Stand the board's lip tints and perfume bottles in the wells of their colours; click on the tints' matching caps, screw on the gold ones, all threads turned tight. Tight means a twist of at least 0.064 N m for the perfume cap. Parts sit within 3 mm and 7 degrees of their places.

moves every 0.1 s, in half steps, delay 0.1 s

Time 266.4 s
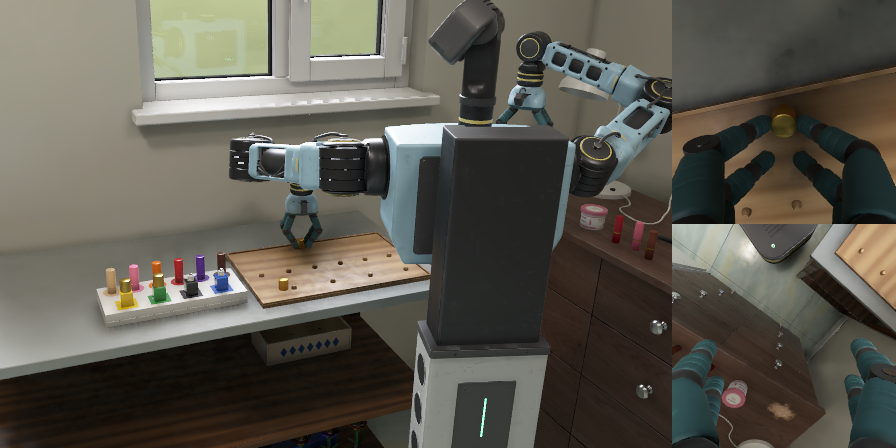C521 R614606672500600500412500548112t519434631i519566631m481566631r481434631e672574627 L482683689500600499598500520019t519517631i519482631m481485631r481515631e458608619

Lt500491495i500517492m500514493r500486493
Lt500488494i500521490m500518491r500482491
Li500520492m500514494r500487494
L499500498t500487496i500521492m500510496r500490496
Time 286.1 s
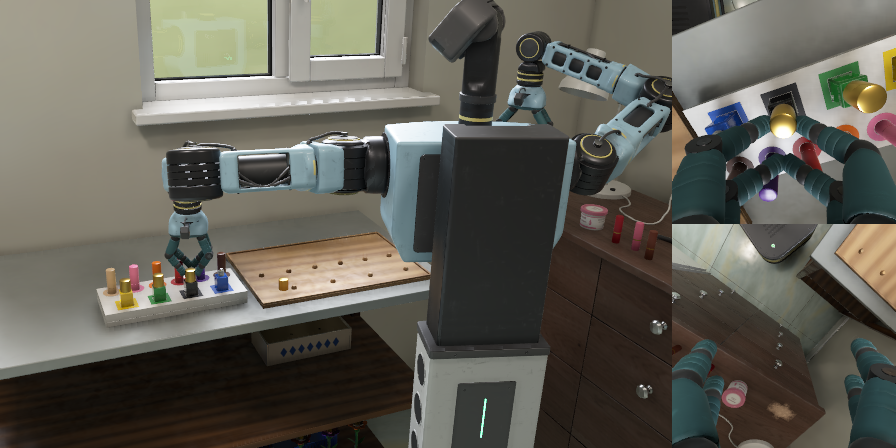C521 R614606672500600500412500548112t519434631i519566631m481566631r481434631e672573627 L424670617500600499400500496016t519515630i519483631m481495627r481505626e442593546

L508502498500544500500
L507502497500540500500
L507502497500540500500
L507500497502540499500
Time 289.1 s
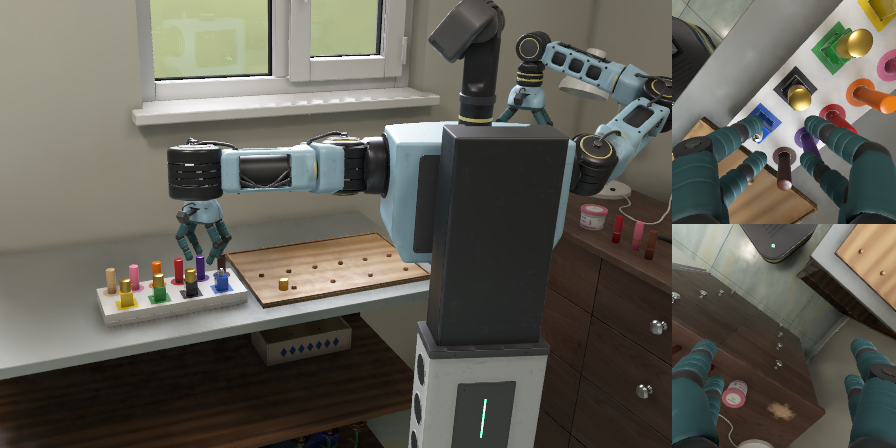C521 R614606672500600500412500548112t519434631i519566631m481566631r481434631e672574627 L432662619499600499404500528035t519525631i519474631m481476631r481524630e442592545

L537490518500358500500m500499500
L536494512500356500500
L536496507501356502500
L538496502501356502500e498504505
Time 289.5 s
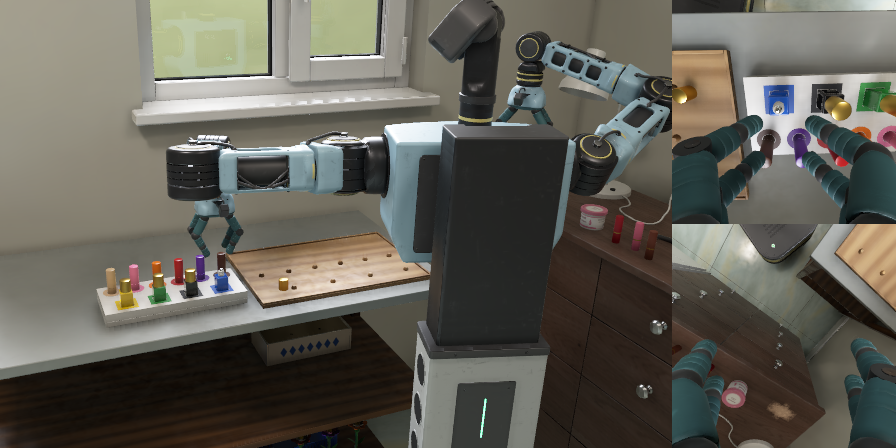C521 R614606672500600500412500548112t519434631i519566631m481566631r481434631e672574627 L438659623500600499412499452035t519526631i519474631m481475631r481525630e441593547

L541498498501356502500e499506503
L545498497501356502500e499508498
L548500495500356500500
L551498496501356502500
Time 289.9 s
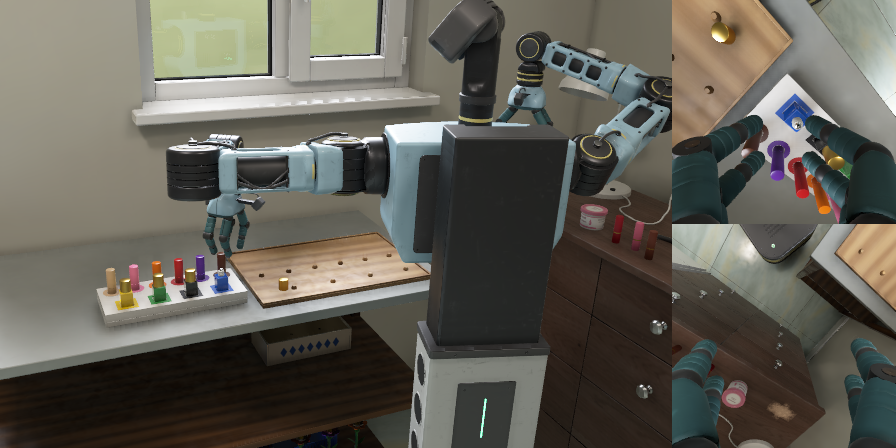C521 R614606672500600500412500548112t519434631i519566631m481566631r481434631e672574627 L444659623499600499473499404035t519526631i519474631m481474631r481525630e441593548

L558500497500356500500
L563502497501356502500
L569504501503356501500
L572506504503356501500e492506521
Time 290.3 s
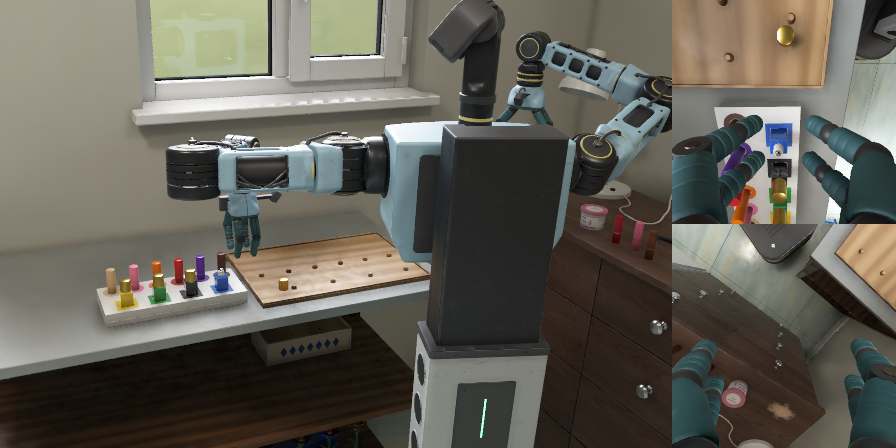C521 R614606672500600500412500548112t519434631i519566631m481566631r481434631e672574627 L454659623499600499558499419035t519526631i519474631m481474631r481525630e441593549

L579510509501356502500e487512537
L584516514500356500500
L587532521500362500500
L585550522500374500500
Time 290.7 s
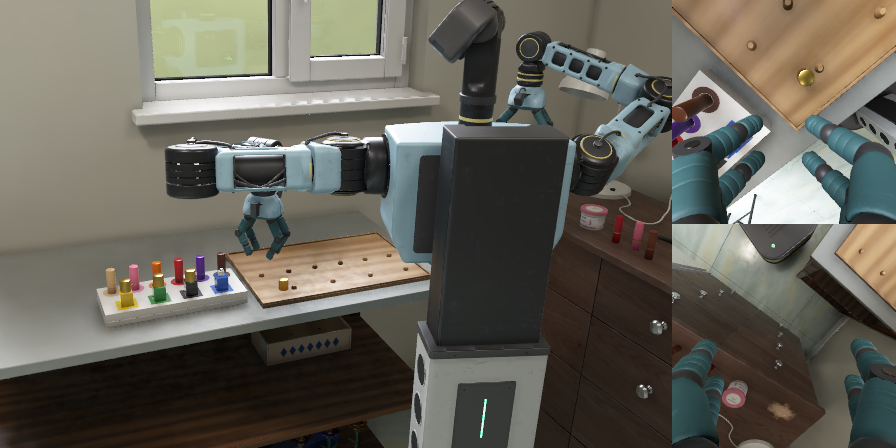C521 R614606672500600500412500548112t519434631i519566631m481566631r481434631e672574627 L465661624499600499597500475035t519526631i519474631m481474631r481525630e439594554

L563570517500410500500
L536578507
L515568500502478499500
L505550497
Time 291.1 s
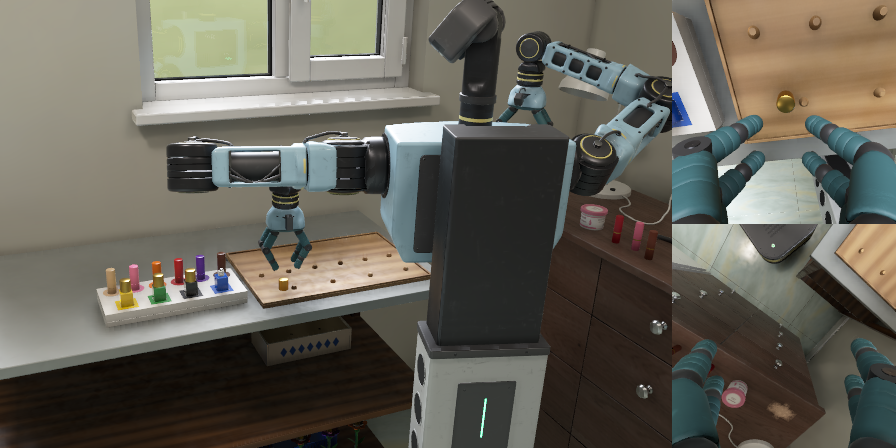C521 R614606672500600500412500548112t519434631i519566631m481566631r481434631e672574627 L476671628500600498595501530035t519526631i519474631m481474631r481525630e437596565

L503528496
hold
hold
hold
